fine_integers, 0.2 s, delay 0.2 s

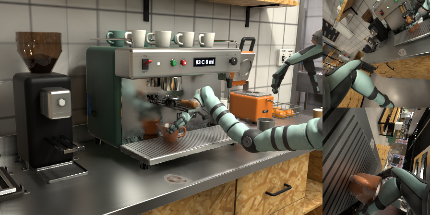R 624 -499 1021, 79 -1 -62, 0 100 0, 81, tips 13 -11 103, 18 89 104, 4 89 106. L 276 -54 1255, 0 0 -100, -100 0 0, 81, tips 13 10 103, 18 -89 104, 3 -89 105. Camera 509 802 1371, 12 -97 -20, -99 -12 2
62436,-49886,102091,18,22346,-75,8060,1287,-1055,10291,1764,8913,10421,358,8942,10556,27588,-5402,125509,22205,-22163,15,8060,1270,1026,10333,1784,-8897,10428,340,-8946,10526

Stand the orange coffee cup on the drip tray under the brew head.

61867,-49921,102293,20,22346,-75,8060,1290,-1062,10288,1773,8829,10434,366,8919,10544,27566,-5403,125517,22205,-22163,24,8060,1269,1025,10334,1784,-8897,10429,340,-8945,10526
